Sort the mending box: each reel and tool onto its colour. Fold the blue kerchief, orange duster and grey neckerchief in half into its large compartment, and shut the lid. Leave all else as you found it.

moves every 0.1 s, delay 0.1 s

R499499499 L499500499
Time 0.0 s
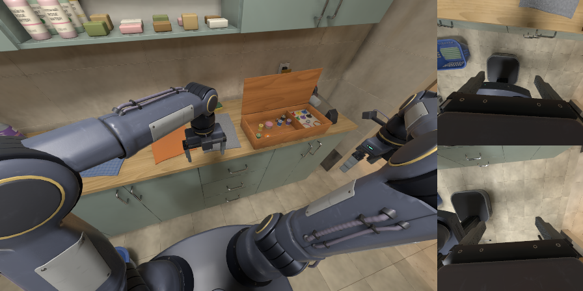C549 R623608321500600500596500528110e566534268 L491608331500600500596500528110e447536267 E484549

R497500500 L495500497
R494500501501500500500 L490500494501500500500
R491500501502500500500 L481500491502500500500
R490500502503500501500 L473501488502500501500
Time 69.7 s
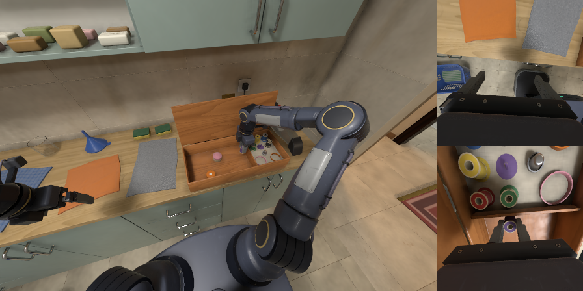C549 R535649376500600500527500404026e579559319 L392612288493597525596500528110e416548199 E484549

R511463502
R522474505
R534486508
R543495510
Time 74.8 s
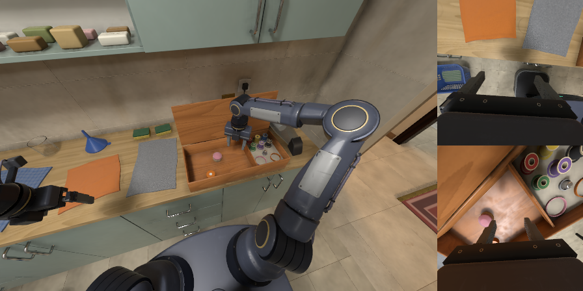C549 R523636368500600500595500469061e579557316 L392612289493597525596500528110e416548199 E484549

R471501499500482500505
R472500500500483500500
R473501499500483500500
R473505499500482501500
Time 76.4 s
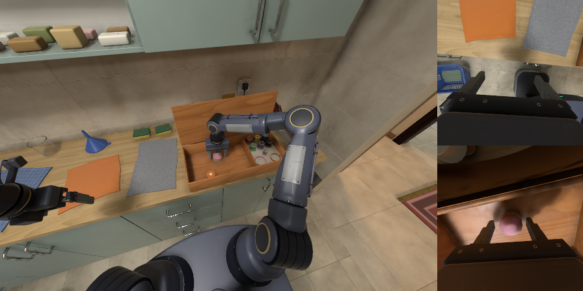C549 R501659369500600500599500514069e567573336 L392612288493597525596500528110e416548199 E484549

hold
hold
hold
R501499499500500500496
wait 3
R500499499500500500496
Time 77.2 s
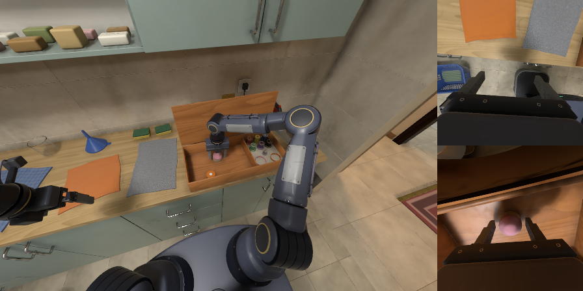C549 R501659369500600500599500514065e567573336 L392612288493597525596500528110e416548199 E484549

hold
R500499500500500500496
hold
R501500499500500500496
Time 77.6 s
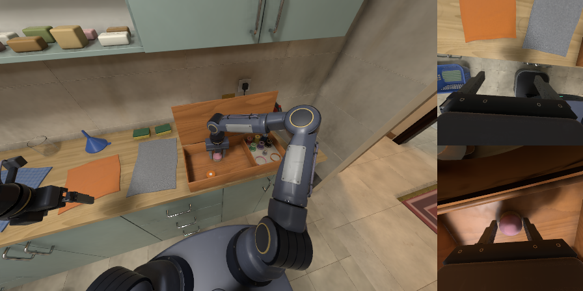C549 R501659369500600500599500514057e567573336 L392612288493597525596500528110e416548199 E484549

hold
R501499499501500500496
hold
R500499499500500500496
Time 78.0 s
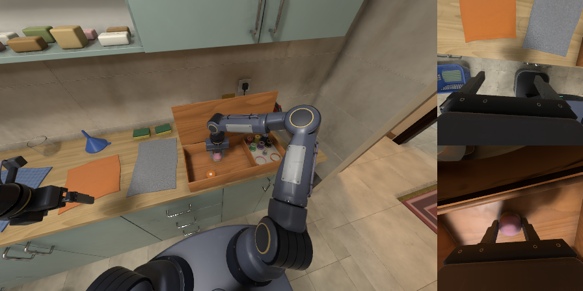C549 R501659369500600500599500514049e567573336 L392612288493597525596500528110e416548199 E484549

hold
R500499500500500500496
hold
R501500499
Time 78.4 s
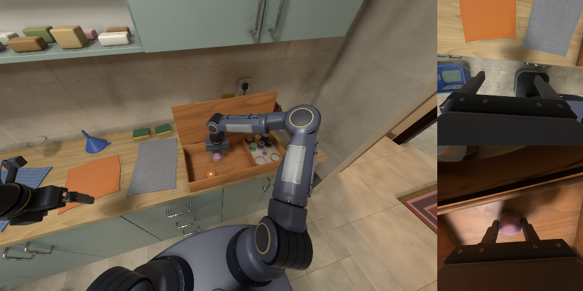C549 R501659369500600500599500514049e567573336 L392612288493597525596500528110e416548199 E484549

hold
hold
hold
R502493499e504500498
R503485498
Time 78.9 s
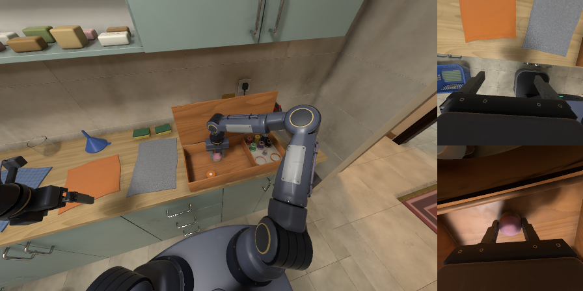C549 R501659369500600500599500514049e567573336 L392612288493597525596500528110e416548199 E484549

R504476497
R504468496
R508463495
R513462494500501500500e512483483
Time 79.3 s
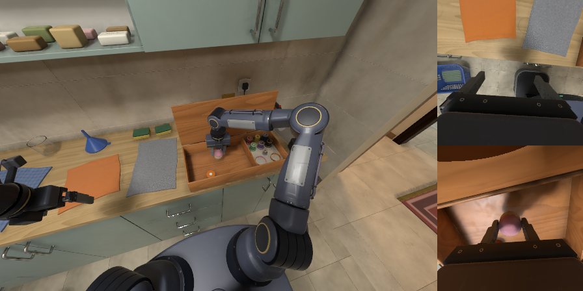C549 R503649368500600500599500514049e569569332 L392612288493597525596500528110e416548199 E484549

R521470493500507500500
R529482493500513500500
R536491492499516500500
R541497492499517500500
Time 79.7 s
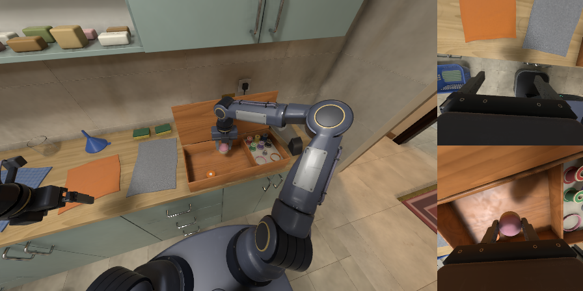C549 R511637366500600501600500504049e575561323 L392612288493597525596500528110e416548199 E484549

R542499493500518500500
R543499492500518500500e518488471
R541499492500517500500
R542500492500518500500
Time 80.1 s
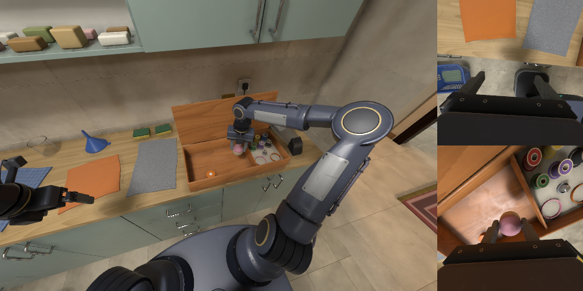C549 R529636363500600500598500478049e583555311 L392612288493597525596500528110e416548199 E484549

R543499492500518500500
R541500492500517500500
R538502492500517499500
R533505493500515499500
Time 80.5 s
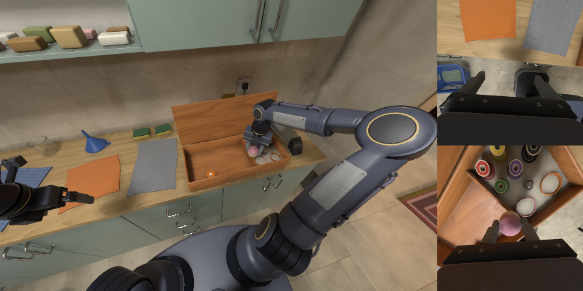C549 R546636360500600500589500454049e586549298 L392612289493597525596500528110e416548199 E484549

R520513496500509500500e506501495
R509520498
R503519499
R501514500
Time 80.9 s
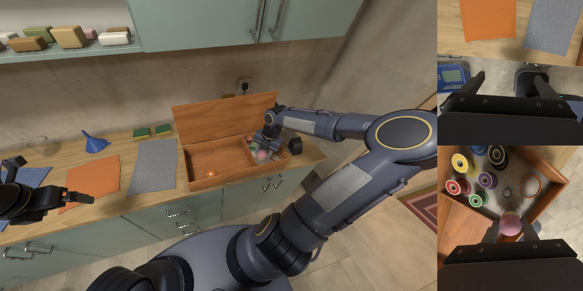C549 R556642358500600500581500441049e588549295 L392612289493597525596500528110e416548199 E484549

R500507499
hold
hold
hold
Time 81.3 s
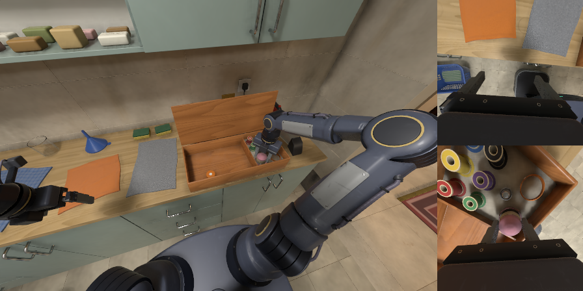C549 R556646358500600500581500441049e588550297 L392612289493597525596500528110e416548199 E484549

R500502500
R500505500
R501506500
R501506499
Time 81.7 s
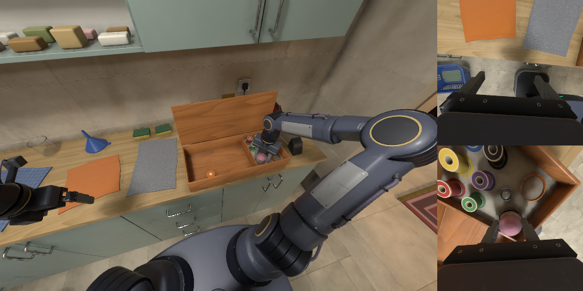C549 R556648358500600500581500441049e589551298 L392612289493597525596500528110e416548199 E484549

R500505499
R500505500
hold
hold
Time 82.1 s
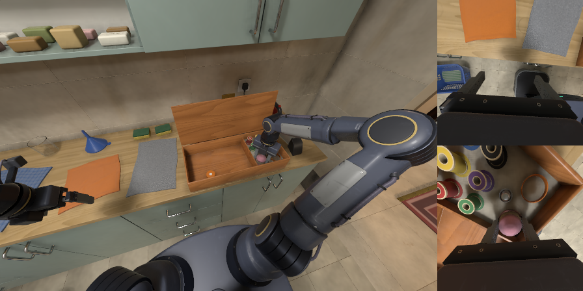C549 R556650358500600500581500441049e589552299 L392612289493597525596500528110e416548199 E484549

hold
R500500499500500500510
R500500499500500500507
hold
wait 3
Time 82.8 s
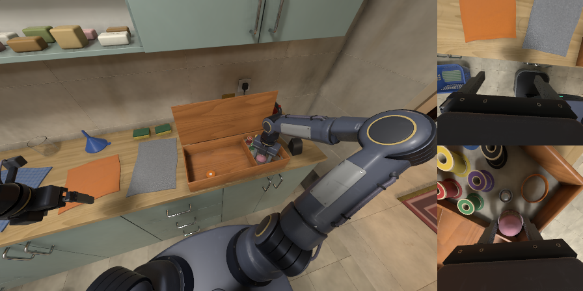C549 R556650358500600500581500441056e589552299 L392612289493597525596500528110e416548199 E484549

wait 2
R500493499
R500485499
R500477499
R497473498
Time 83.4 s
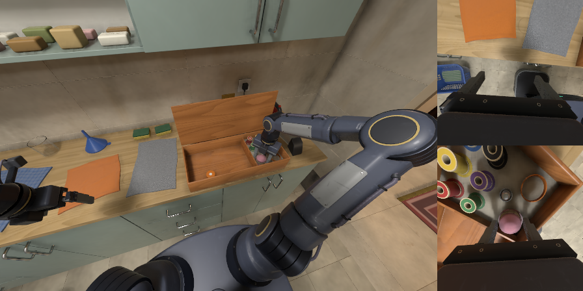C549 R556647358500600500581500441056e588551298 L392612289493597525596500528110e416548199 E484549

R486476496
R473483492e494496498
R461491489e495500506
R454497487
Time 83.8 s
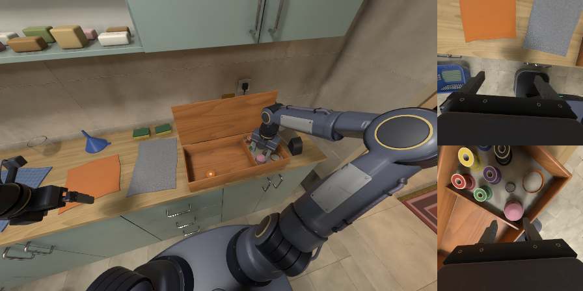C549 R550638357500600500581500441056e585547294 L392612289493597525596500528110e416548199 E484549

R451500486
R452500487
R451499487
R452499487e487508525
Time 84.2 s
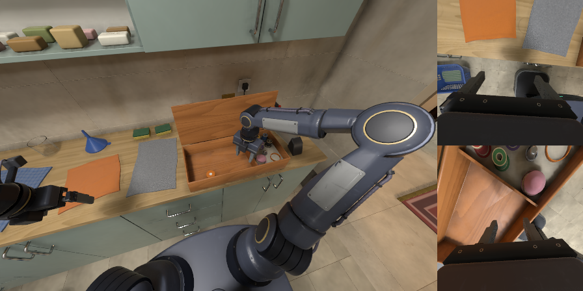C549 R530637351501600500581500441056e581548301 L392612289493597525596500528110e416548199 E484549

R450500486e484509528
R451500487e479508527
R454501487e475508526
R456504487e474509525
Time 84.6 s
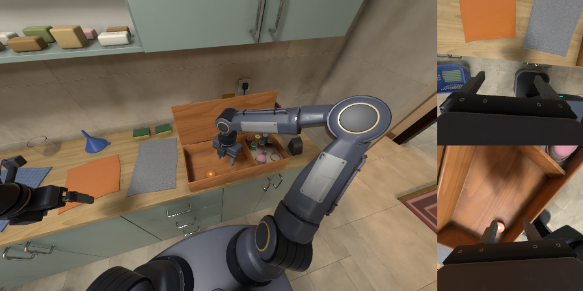C549 R509637346501600500581500441056e574551313 L392612289493597525596500528110e416548199 E484549

R467513490
R479522494
R492527497
R498527498
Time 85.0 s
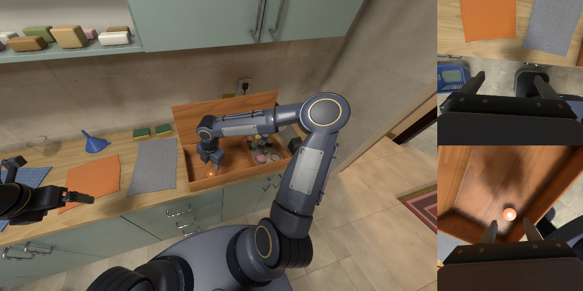C549 R494643342501600500581499441056e564555322 L392612289493597525596500528110e416548199 E484549

R501521499
R501513499
R501506499
hold
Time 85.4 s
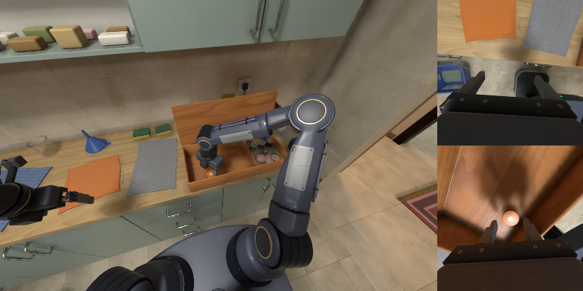C549 R493652342500600500581500441056e562559326 L392612288493597525596500528110e416548199 E484549

hold
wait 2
R501503500
R501508500e500506505
R501511500e500507507
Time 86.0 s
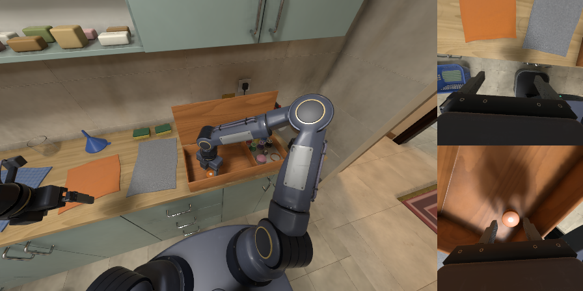C549 R493653342500600500581500441056e561559327 L392612289493597525596500528110e416548199 E484549

R501511499
R501509499
R501507499
R501504500
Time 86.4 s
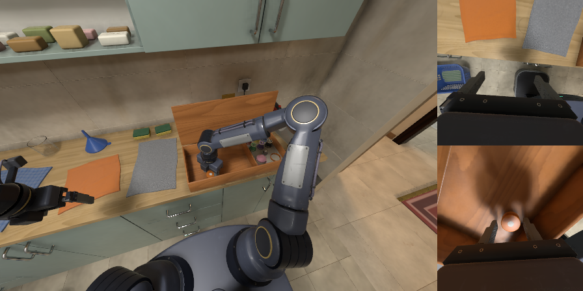C549 R493658342500600500581500441056e561562329 L392612288493597525596500528110e416548199 E484549

hold
hold
hold
R501499499500500500496
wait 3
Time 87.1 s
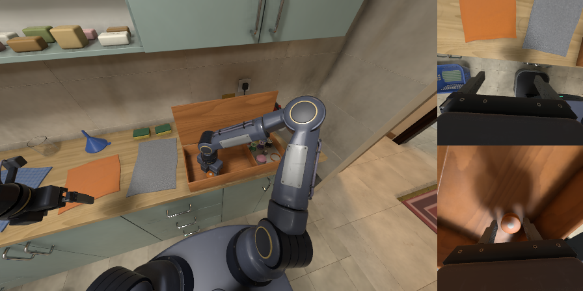C549 R494659342500600500581500441056e561562329 L392612288493597525596500528110e416548199 E484549

R501500499500500500496
hold
R501500500500500500496
R500499500
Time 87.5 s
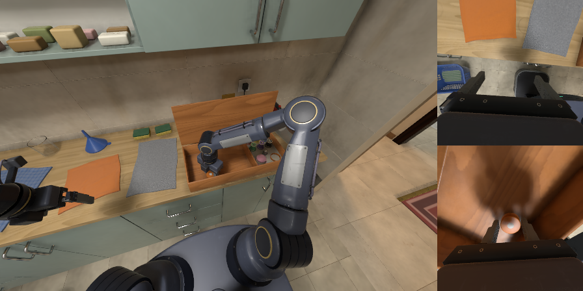C549 R494659342500600500581500441048e560562330 L392612288493597525596500528110e416548199 E484549

R500499499500500501496
hold
R501499499500500500496
hold
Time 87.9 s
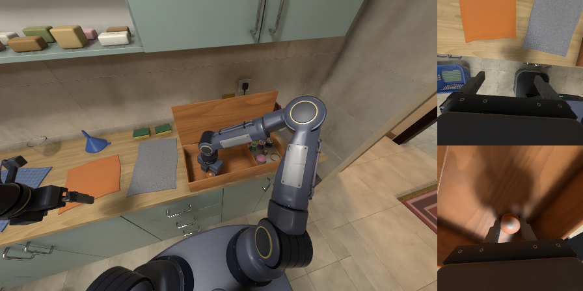C549 R494659342500600500581500441042e561562329 L392612288493597525596500528110e416548199 E484549

hold
R501500499
hold
hold
R501493500
